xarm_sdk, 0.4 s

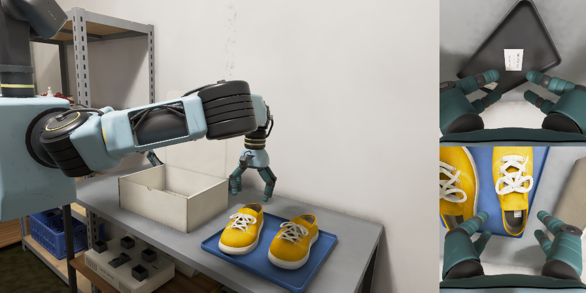R 518 -328 125, 0 0 -100, -24 97 0, 77, tips 19 -47 131, 19 47 131, -19 47 131, -19 -47 131. L 660 268 46, 23 -2 -97, 7 100 0, 35, tips 19 26 111, 19 -26 112, -19 -26 112, -19 26 112. Base. Camera -147 -751 426, 75 62 -21, 64 -76 3
right.set_servo_cartesian([518.2, -328.2, 125.1, -179.9, 0.1, -166.0])
right.set_gripper_position(587)
right.move_thumb(18.6, -46.7, 131.0)
right.move_index(18.6, 46.7, 131.1)
right.move_middle(-18.6, 46.9, 131.2)
right.move_ring(-18.6, -46.8, 131.2)
left.set_servo_cartesian([660.3, 268.3, 46.0, -179.8, 13.3, 176.2])
left.set_gripper_position(268)
left.move_thumb(18.6, 25.8, 110.8)
left.move_index(18.6, -25.6, 111.7)
left.move_middle(-18.6, -25.6, 111.7)
left.move_ring(-18.6, 25.6, 111.7)
base.move(0.0, 0.0, 0.0)

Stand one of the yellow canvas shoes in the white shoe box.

right.set_servo_cartesian([518.2, -327.6, 125.5, -180.0, 0.0, -166.0])
right.set_gripper_position(590)
right.move_thumb(18.6, -46.7, 130.7)
right.move_index(18.6, 47.0, 131.0)
right.move_middle(-18.6, 47.2, 131.2)
right.move_ring(-18.6, -46.6, 130.9)
left.set_servo_cartesian([662.4, 268.6, 45.9, -179.9, 13.7, 176.2])
left.set_gripper_position(281)
left.move_thumb(18.6, 27.2, 111.0)
left.move_index(18.6, -27.3, 110.7)
left.move_middle(-18.6, -27.3, 110.7)
left.move_ring(-18.6, 27.2, 110.7)
base.move(-0.2, -0.2, 0.0)
